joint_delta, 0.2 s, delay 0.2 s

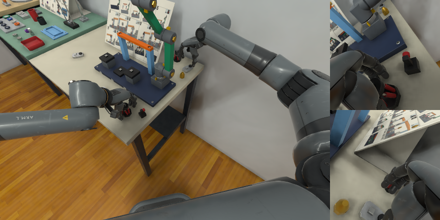R joints 54 53 -47 77 74 -56 -2, 722 -249 63, 0 0 -100, 86 51 0, 64, tips 17 6 124, 27 87 125, 6 87 125, -13 40 66. L joints 70 69 -94 126 38 -39 58, 508 70 16, 1 0 -100, -78 63 0, 59, tips 17 -8 123, 27 -84 125, 6 -85 124, -13 -40 66. Torso joints 537. Base. Head -11 54. Camera 121 -14 522, 57 -12 -81, -20 -98 0

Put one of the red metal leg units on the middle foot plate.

R501499500497500499499499t500500500i500500500m500500500r500501499 L498498498497501501499477t500494500i500507500m500509500r500500500 B500500500
